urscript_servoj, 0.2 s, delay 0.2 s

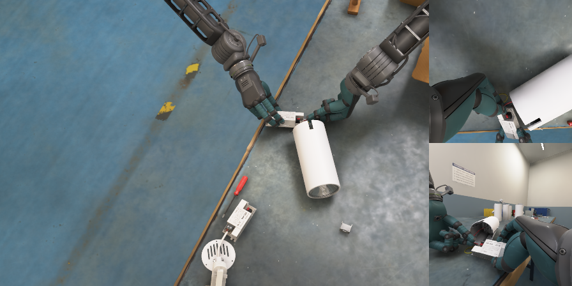R joints 41 7 -94 66 -68 -21 155, 472 209 27, 12 71 -69, 83 31 47, 34, tips 16 23 124, 23 72 125, 7 71 125, -10 43 56. L joints 18 70 -58 101 84 -31 139, 446 295 30, 52 -77 -36, 22 -29 93, 0, tips 15 -41 125, 17 -52 126, 6 -44 67, -10 -42 59. Torso joints 409. Base. Camera 1242 498 1352, -42 -27 -87, -42 90 -8
servoj([0.7096, 0.1216, -1.6363, 1.1569, -1.1874, -0.3617, 2.7076]) # right
rq_move(165) # right
set_thumb([0.016, 0.023, 0.124]) # right
set_index([0.023, 0.072, 0.125]) # right
set_middle([0.007, 0.071, 0.125]) # right
set_ring([-0.010, 0.043, 0.056]) # right
servoj([0.3119, 1.2181, -1.0208, 1.7578, 1.4690, -0.5400, 2.4332]) # left
rq_move(255) # left
set_thumb([0.015, -0.041, 0.125]) # left
set_index([0.017, -0.052, 0.126]) # left
set_middle([0.006, -0.044, 0.067]) # left
set_ring([-0.010, -0.042, 0.059]) # left
set_torso([0.409])
set_base([0.000, 0.000, 0.0000])

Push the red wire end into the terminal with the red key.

servoj([0.7064, 0.1195, -1.6372, 1.1515, -1.1965, -0.3636, 2.7129]) # right
rq_move(204) # right
set_thumb([0.017, 0.055, 0.113]) # right
set_index([0.022, 0.053, 0.120]) # right
set_middle([0.006, 0.056, 0.119]) # right
servoj([0.3154, 1.2116, -1.0213, 1.7567, 1.4592, -0.5433, 2.4420]) # left
set_thumb([0.016, -0.050, 0.122]) # left
set_index([0.018, -0.043, 0.123]) # left
set_middle([0.006, -0.044, 0.068]) # left
set_base([0.000, 0.000, -0.0003])
